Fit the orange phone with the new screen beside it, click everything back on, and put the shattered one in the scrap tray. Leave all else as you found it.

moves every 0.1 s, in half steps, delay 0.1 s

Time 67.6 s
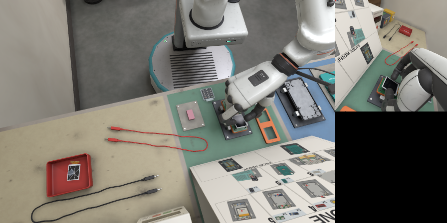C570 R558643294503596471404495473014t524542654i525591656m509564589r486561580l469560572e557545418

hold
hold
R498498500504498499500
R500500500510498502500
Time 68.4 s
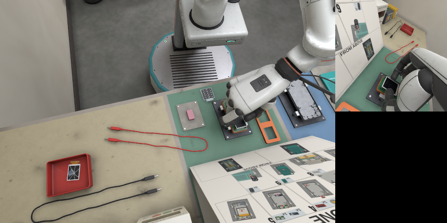C570 R558643295502599484405497470014t524542654i525591656m509564589r486561580l469560572e559546414

R500502500512498502500
R500506502506500501500
R498508502
R500508502t500503499i500497499
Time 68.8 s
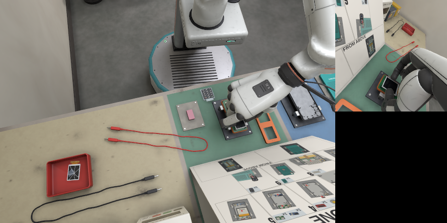C570 R558645295500600492405497469014t524542654i525591656m509564589r486561580l469560572e560548410

Rt500501500i500499500
Rt500499500i500501500
Rt500498500
Rt500497500i500502500
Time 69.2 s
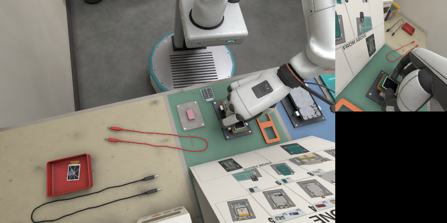C570 R558646295500600492405497469014t524542654i525592656m509564589r486561580l469560572e560548409

Rt500497500i500503500
Rt500497500i500503500
R498498502m500499505r500499502l501498503
hold
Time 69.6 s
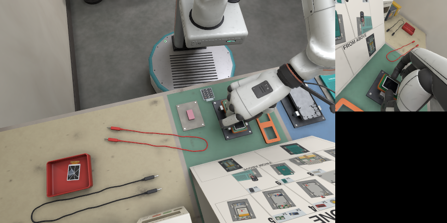C570 R558646295500600492405497469019t524539654i525595656m509564589r486561580l469559572e560548409

Rr500499502
Rr500499502l500500502
Rr500499502
Rm500499506r500499506l501498503
Rm500499508r500499506l501498504
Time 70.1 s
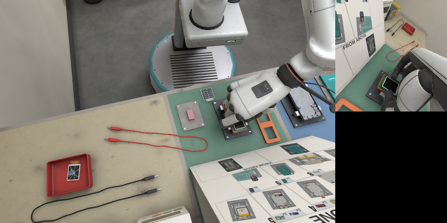C570 R558646295500600492405497469020t524538654i525596656m509563594r486559584l469558576e560548409

Rm500500508r500499506l501498504
R500496502m500500505r500499504l501499504
R500482502m500500503r500500503
R501468508t500502500i500498500m500500503r500500503l500500504
